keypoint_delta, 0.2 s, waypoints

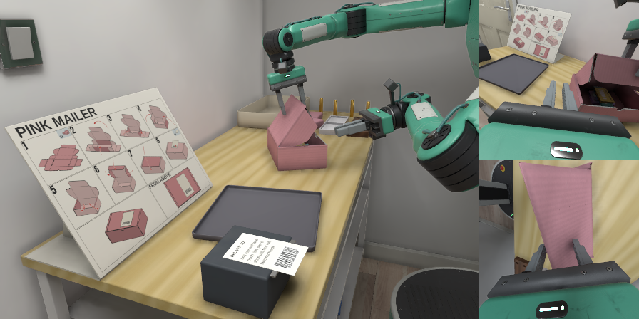R 162 248 1147, 24 97 2, -97 24 -5, 55. L 261 273 952, -97 23 -3, -3 2 100, 14. Base. Camera 407, -1 34 94, 100 4 0

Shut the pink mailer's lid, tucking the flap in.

R511504496484508499491499498 L489503444500497509496488510 B500500500
